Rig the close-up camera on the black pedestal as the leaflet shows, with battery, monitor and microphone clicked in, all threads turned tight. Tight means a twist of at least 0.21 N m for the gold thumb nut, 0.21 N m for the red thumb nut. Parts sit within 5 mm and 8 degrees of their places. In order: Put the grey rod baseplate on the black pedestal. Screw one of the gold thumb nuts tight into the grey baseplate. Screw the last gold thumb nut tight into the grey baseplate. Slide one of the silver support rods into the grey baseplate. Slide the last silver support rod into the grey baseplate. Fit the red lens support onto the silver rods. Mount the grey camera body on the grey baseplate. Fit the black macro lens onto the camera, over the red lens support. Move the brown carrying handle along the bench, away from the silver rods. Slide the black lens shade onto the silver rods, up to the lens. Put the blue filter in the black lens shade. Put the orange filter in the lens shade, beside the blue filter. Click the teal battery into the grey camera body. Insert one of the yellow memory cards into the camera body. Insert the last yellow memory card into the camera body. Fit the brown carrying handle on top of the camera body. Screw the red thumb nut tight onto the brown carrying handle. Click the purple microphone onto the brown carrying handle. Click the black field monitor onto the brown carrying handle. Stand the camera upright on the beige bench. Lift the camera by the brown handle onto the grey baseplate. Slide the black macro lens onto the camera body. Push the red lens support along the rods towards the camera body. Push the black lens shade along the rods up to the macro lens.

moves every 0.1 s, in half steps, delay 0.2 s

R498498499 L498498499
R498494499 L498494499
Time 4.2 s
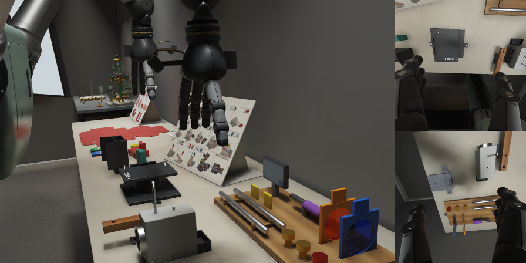C512 R506534408499600500470500595126t500425645i523574647m500574647r477574647e478445340 L468526508500600500529500404126t500576645i523426647m500426647r477426647e399443540

R498484499e501486503 L496484498e503486499
R496470498e504472502 L496470498e504470500
R496460498e504460502 L496458498e504460500
R496450498e501456503 L498450499e502454496
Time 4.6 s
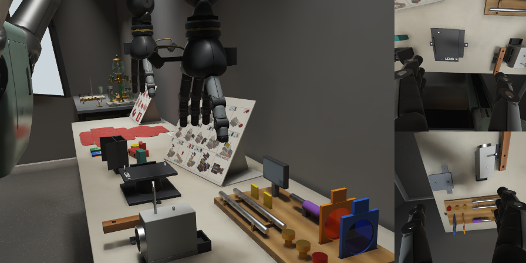C512 R507530408499600500470500595126t500425645i523574647m500574647r477574647e478442340 L468522508500600500529500404126t500576645i523426647m500426647r477426647e399440540

R498446499e498456504 L498448499e501454494
R498454499e500458504 L498454499e502458496
R498458499e503460504 L498458499e505460498
R498460499e504460502 L498458499e504460500
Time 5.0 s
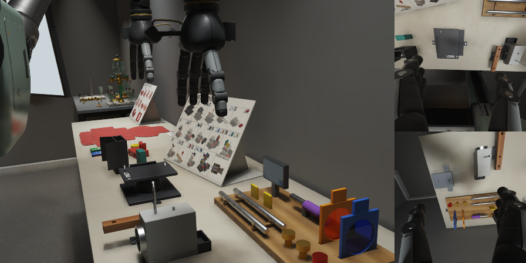C512 R506519408499600500470500595126t500425645i523574647m500574647r477574647e477432340 L468512508500600500529500404126t500576645i523426647m500426647r477426647e399430540

R498460499e504460502 L498460499e504460500
R496458498e503460504 L499458497e504458500
R496460498e501460503 L496458498e505460498
R498460499e503460504 L496458498e503460499
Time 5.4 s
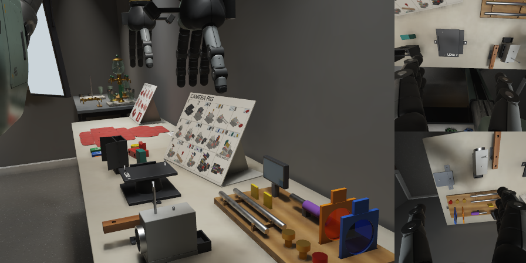C512 R506511408499600500470500595126t500425645i523574647m500574647r477574647e477423340 L469503508500600500529500404126t500576645i523426647m500426647r477426647e399421540

R498460499e503462504 L496460498e503460499
R498462499e504462502 L498464499e504462500
R496474498e508466502 L498474499e509466505
R496488498 L498488499
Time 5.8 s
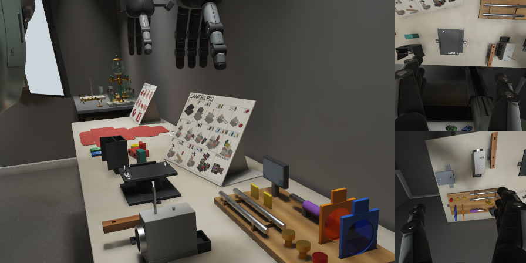C512 R507502408499600500470500595126t500425645i523574647m500574647r477574647e477414340 L468494508500600500529500404126t500576645i523426647m500426647r477426647e399413540

hold
hold
hold
hold
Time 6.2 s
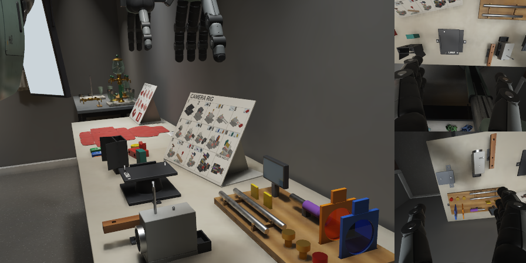C512 R506501408499600500470500595126t500425645i523574647m500574647r477574647e478412340 L469493508500600500529500404126t500576645i523426647m500426647r477426647e399410540

hold
B500506501
B500518502
B500531504
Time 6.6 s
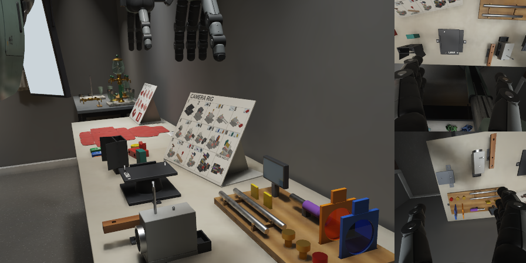C512 R506501409499600500470500595126t500425645i523574647m500574647r477574647e478412341 L468493508500600500530500404126t500576645i523426647m500426647r477426647e399410541

B500543505
R492496518 B500551507
B500556508
B500557508
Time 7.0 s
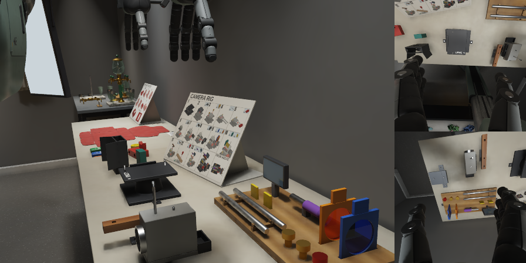C512 R501501427499600500468500595126t500425645i523574647m500574647r477574647e474412359 L462493526500600500531500405126t500576645i523426647m500426647r477426647e391411558

B501555507
B501550506
B500542505
B500532504
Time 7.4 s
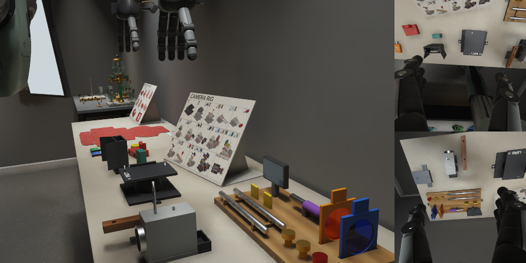C512 R494501454499600500466500594126t500425645i523574647m500574647r477574647e468412384 L452493552501600500533500406126t500576645i523426647m500426647r477426647e382410581

B500518503
B500507501
hold
hold
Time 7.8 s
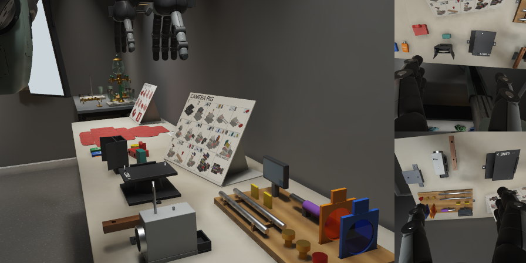C512 R490500465499600499465500594126t500425645i523574647m500574647r477574647e465412393 L447493562501600500534499406126t500576645i523426647m500426647r477426647e377410590

hold
hold
hold
hold
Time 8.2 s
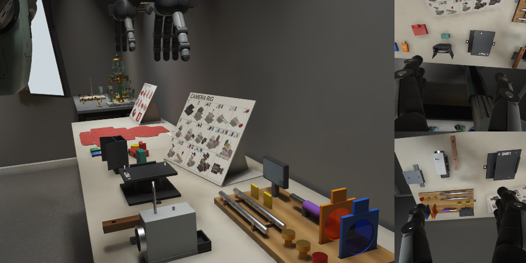C512 R491501462499600500466500594126t500425645i523574647m500574647r477574647e465412393 L449493560500600500534500406126t500576645i523426647m500426647r477426647e378410590

hold
hold
hold
R501508487500496500500t500501500 L498496496
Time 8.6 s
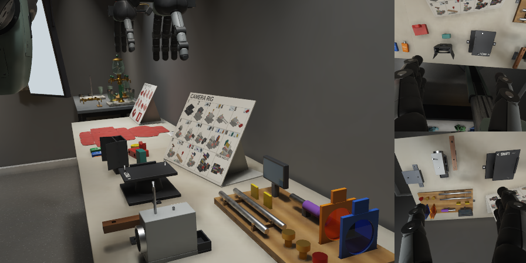C512 R491501463499600500466500594126t500425645i523574647m500574647r477574647e465412394 L448493561500600500534500406126t500576645i523426647m500426647r477426647e377410590

R505520480500490500500t500506502i500497501m500497501r500497501 L498494499
R510538464500480500500t500501500i500499500m500499500r500499500 L498492499
R517554445500470500500t500505502i500497501m500497501r500497501 L498488499
R524574426500460500500t500512504i500493502m500493502r500493502e520554447 L497490501498494499500
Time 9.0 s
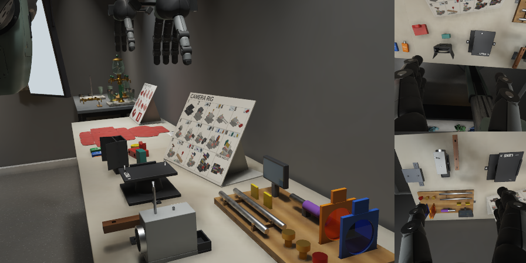C512 R492505459499600500458500591126t500428646i523572647m500572647r477572647e466415390 L448492561500600500534500406126t500576645i523426647m500426647r477426647e377410589

R528588412500452500500t500498499i500500499m500500499r500500499e520568435 L499498506497484498500
R530596404501448498500t500496498i500502499m500502499r500502499e515578429 L499516518490468497500
R531598402501446498500e509582431 L496536530485452498500e481536535
R530600404498444499500e505592433 L494560545478434501500e473550545
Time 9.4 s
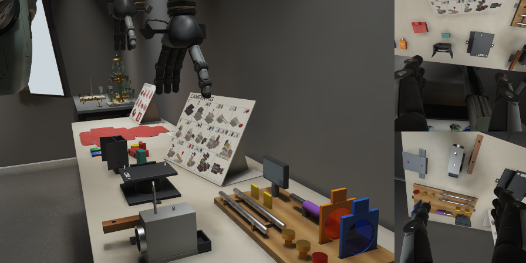C512 R499524441499600500430499571123t500430647i523570647m500570647r477570647e470429376 L448492563502600496546496411126t500576645i523426647m500426647r477426647e375413592

R531596406498446499500e499594439 L494574552474422501500
R532600405498446499500e493594442 L493588559469412505500
R532598405499446497500e486588450 L493592561466410510500
R531600402499444497500e482586456 L494594560465410516500
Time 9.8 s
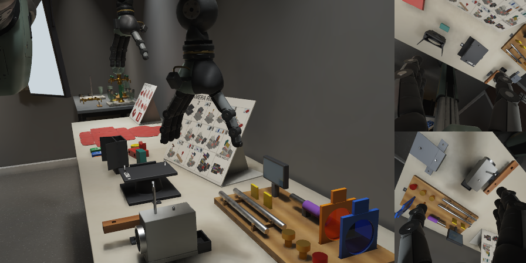C512 R506546420499600500407499537126t500427645i523572647m500572647r477572647e469449362 L448508574507598479586483452126t500576645i523426647m500426647r477426647e368428604

R533598403499444497500e484574469 L496586553466418517500
R532598405500446500500e486562477 L495572544471432517500
R531596406500448500500e490558485 L494558536476444516500
R527584420501456498500e495550492 L497538524484464511500
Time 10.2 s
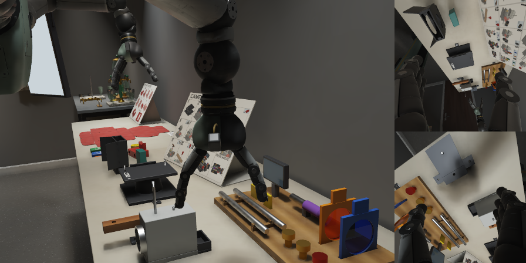C512 R513569399498600500400498496126t500426645i523572647m500572647r477572647e465465354 L447527586514591461598491515126t500576645i523426647m500426647r477426647e362447612

R522572436499464497500 L498520515491480506500
R515558455499474497500 L496510507495490504500
R510540476501484498500 L497500501
R503526488501492498500
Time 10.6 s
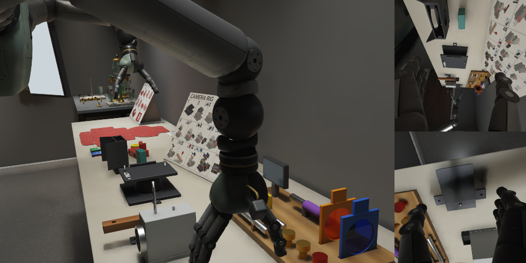C512 R518585384499600500405499469126t500426645i523572647m500572647r477572647e465473353 L447533589516588456594500534126t500576645i523426647m500426647r477426647e360452613

R499514497
R499506502
R497504501
hold
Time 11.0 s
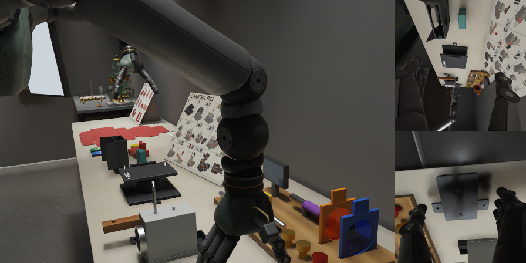C512 R519590382499600500406500466126t500426645i523572647m500572647r477572647e465475354 L447533589516588456594500534126t500576645i523426647m500426647r477426647e360452613

hold
R499498502
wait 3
R497498501 L496498500
R496496500
R496496500 L496498500
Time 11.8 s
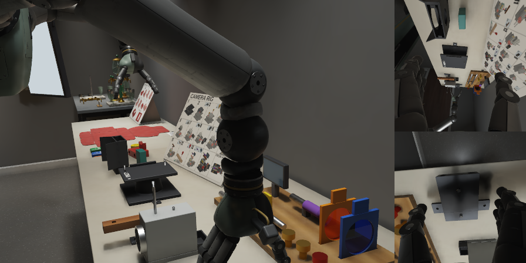C512 R519590383500600500406500466126t500426645i523572647m500572647r477572647e466475354 L447533589516588456594500534126t500576645i523426647m500426647r477426647e360452613

hold
hold
hold
R499502502t500503500i500497500m500497500r500497500
R499508502t500507500i500493500m500493500r500493500
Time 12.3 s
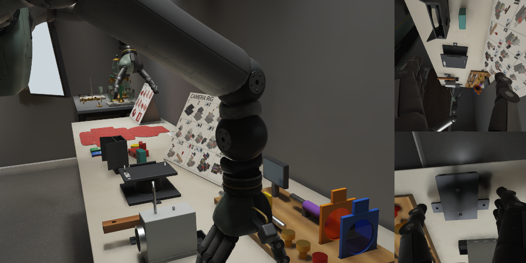C512 R519590383500600500406500466126t500427645i523572647m500572647r477572647e465475354 L447533589516588456594500534126t500576645i523426647m500426647r477426647e360452613

R499516502t500510500i500491500m500491500r500491500
R500522504t500511500i500490500m500490500r500490500
R500530504t500509500i500490500m500490500r500490500
R499532502i500489500m500489500r500489500
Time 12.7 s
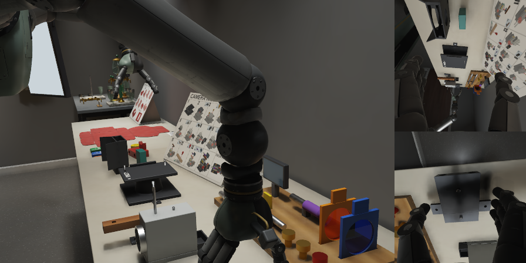C512 R519593383499600500406500466109t500436645i523562647m500562647r477562647e467476355 L447533589516588456594500534126t500576645i523426647m500426647r477426647e360452613

R498526499t500505500i500489500m500489500r500489500
R498516499t500506500i500489500m500489500r500489500
Rt500507499i500489499m500489499r500489499
Rt500508499i500501500m500501500r500502500
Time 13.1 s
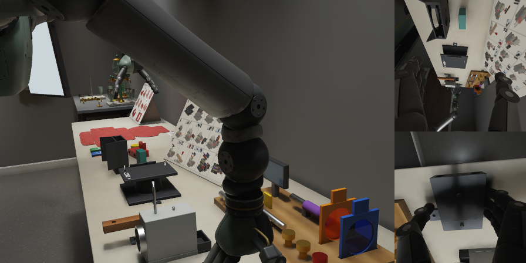C512 R519599383499600500406499466090t500443646i523550647m500550647r477550647e469478357 L447533589516588456594500534126t500576645i523426647m500426647r477426647e360452613

R500498500t500500499i500501500m500501500r500501500
Rt500516501i500492500m500492500r500492500
Rt500534497i500479498m500479498r500479498
Rt500548490i500472496m500472496r500473496
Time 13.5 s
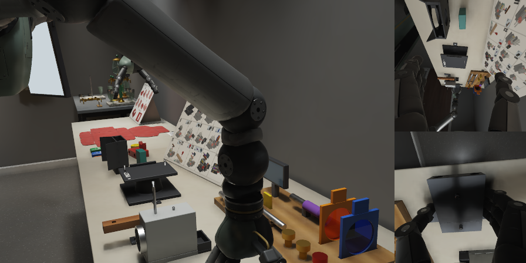C512 R519600384499600500406500466084t500446645i523547647m500547647r477548647e469478357 L447533589516588456594500534126t500576645i523426647m500426647r477426647e360452613

Ri500474497r500474497
Rt500551486i500470495m500469495r500470495
hold
R497498501t500550487
hold
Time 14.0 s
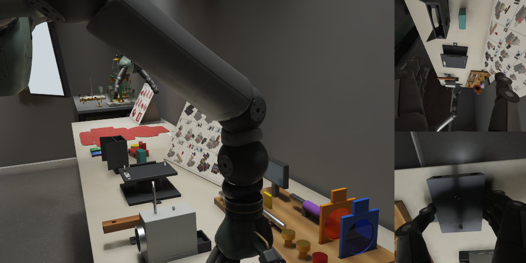C512 R519600383499600500406500466081t500448645i523546646m500546646r477546646e469478357 L447533589516588456594500534126t500576645i523426647m500426647r477426647e360452613

hold
R498494499
R498490499
R500482500501500498500
R498472503
R496460511
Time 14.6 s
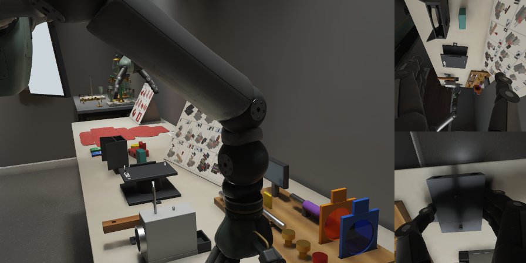C512 R519599383499600500406499466081t500448645i523546646m500546646r477546646e468478357 L447533589516588456594500534126t500576645i523426647m500426647r477426647e360452613

R494448522
R492442540
R489438561
R485434580
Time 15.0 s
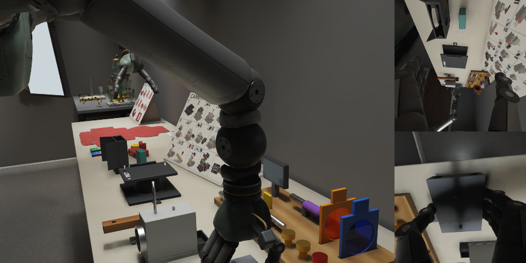C512 R518590387500600500406500466081t500448645i523546646m500546646r477546646e467475355 L447532589516588456594500534126t500576645i523426647m500426647r477426647e360452613

R483428595e527474528 Le504496500
R480428602501500503500e536468538
R478430606
R472444605
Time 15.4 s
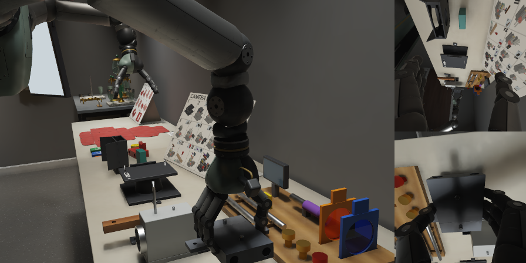C512 R516576405500600500406500466081t500448645i523546646m500546646r477546646e471469359 L447532589516588456594500534126t500576645i523426647m500426647r477426647e360451613

R466454606500500500500
R459466606
R451478608e543486568
R446488610e544488582
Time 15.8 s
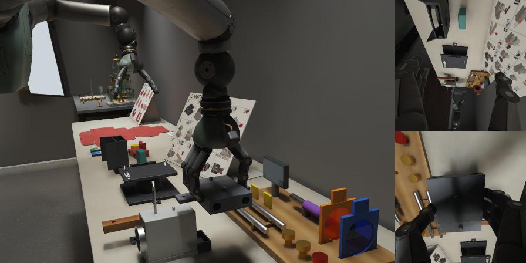C512 R509565429499600500406499466081t500448645i523546646m500546646r477546646e480466371 L447533589516588456594500534126t500576645i523426647m500426647r477426647e360451613

R444490611e542494586
R443492613503500499500e538484595
R443494610e533478608
R441494609e527488614
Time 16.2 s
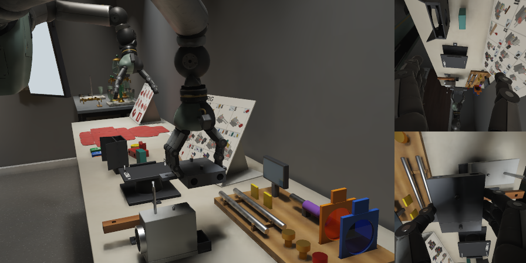C512 R496563457499600500406499466081t500448645i523546646m500546646r477546646e489463390 L447533590516588456594500534126t500576645i523426647m500426647r477426647e360452613

R441498609e521502613
R442502608e512508615
R440506607e504508617
R439510605e492496626
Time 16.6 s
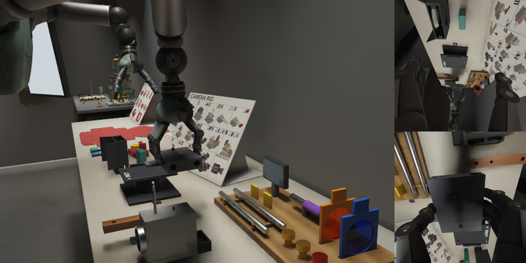C512 R485563478500600500406500466081t500448645i523546646m500546646r477546646e493462415 L447533590516588456594500534126t500576645i523426647m500426647r477426647e360452613

R439512605e483498625
R439514605e477510615
R440516599e470522608
R449514584e470522589
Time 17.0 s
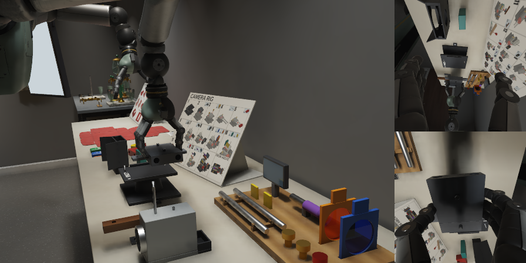C512 R472566503499600500406499466081t500448645i523546646m500546646r477546646e490463442 L447533590516588456594500534126t500576645i523426647m500426647r477426647e360452613

R459514568e470522573
R472514546e475516553
R481514528
R492508509
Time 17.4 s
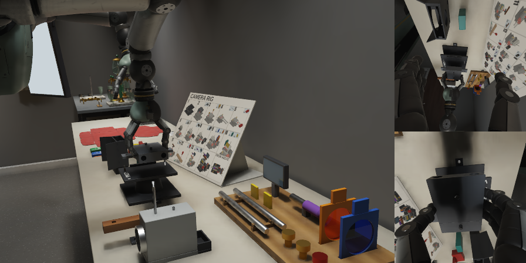C512 R462571521499600500406499466081t500448645i523546646m500546646r477546646e484468459 L447533590516588456594500534126t500576645i523426647m500426647r477426647e360452613

R496506500
R499504497
hold
R499498497
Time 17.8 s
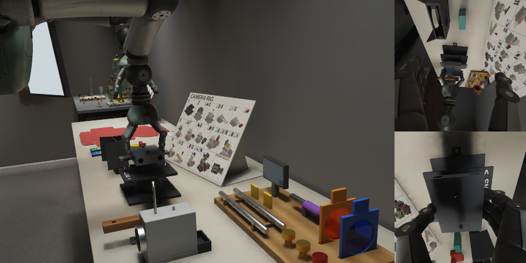C512 R460573523499600500406499466081t500448645i523546646m500546646r477546646e483469461 L447533590516588456594500534126t500576645i523426647m500426647r477426647e360452613

hold
hold
hold
hold
hold
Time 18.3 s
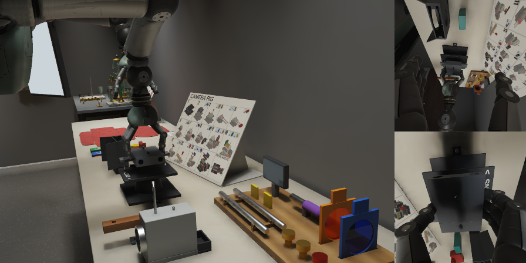C512 R460574523499600500406499466081t500448645i523546646m500546646r477546646e483469461 L447533590516588456594500534126t500576645i523426647m500426647r477426647e360452613

R499496495
R500496493
R499494495
hold
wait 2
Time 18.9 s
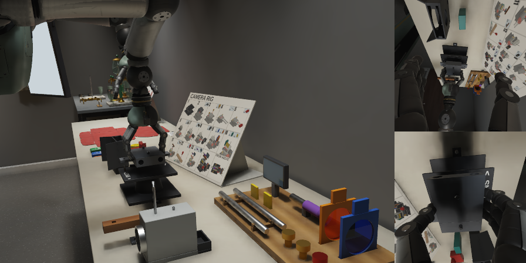C512 R461574523499600500406499466081t500448645i523546646m500546646r477546646e483469460 L447533590516588456594500534126t500576645i523426647m500426647r477426647e360452613

R498498496
R499500495502500501500
R500502493
R500504493
R498506496
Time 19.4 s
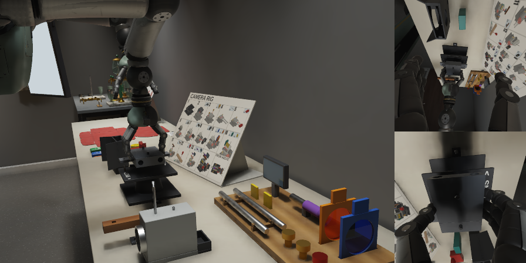C512 R461574522499600501406499466081t500448645i523546646m500546646r477546646e483470460 L447533590516588456594500534126t500576645i523426647m500426647r477426647e360452613

R498508496
R498506496
R498502499
R498500499
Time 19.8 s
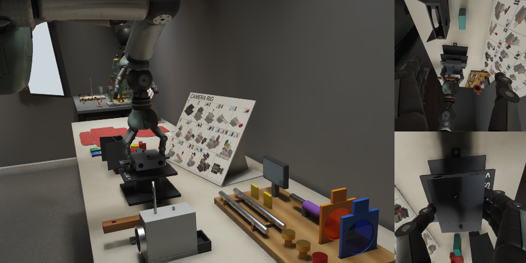C512 R460577522499600501406499466081t500448645i523546646m500546646r477546646e483471460 L447533590516588456594500534126t500576645i523426647m500426647r477426647e360452613

R498500496
R498502496
R498504496
R499506497
